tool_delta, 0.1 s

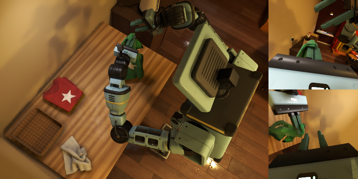R 87 827 648, -74 65 19, -63 -76 16, 30. L 82 910 644, 33 3 94, 94 -1 -33, 3. Base. Camera 1412, 9 92 37, 100 -10 0

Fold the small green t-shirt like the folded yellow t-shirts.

R493498484500500500502 L502498498500500500497
